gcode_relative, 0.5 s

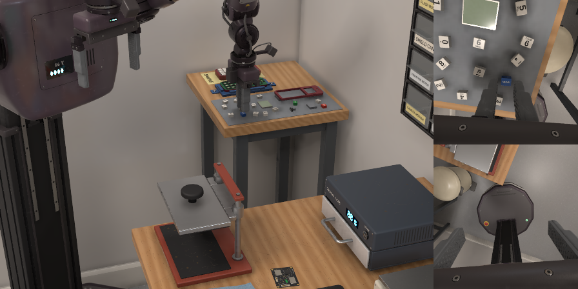R 306 -29 357, 0 0 -100, 0 -100 0, 110. L 120 545 32, 1 0 -100, 92 -38 0, 20. Base. Camera 1346 -782 880, -62 62 -47, 71 70 -1

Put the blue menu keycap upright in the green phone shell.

T2 G91 G1 X-0.1 Y0.5 Z-6.1 A0.0 B0.1 C-0.5 S20.4
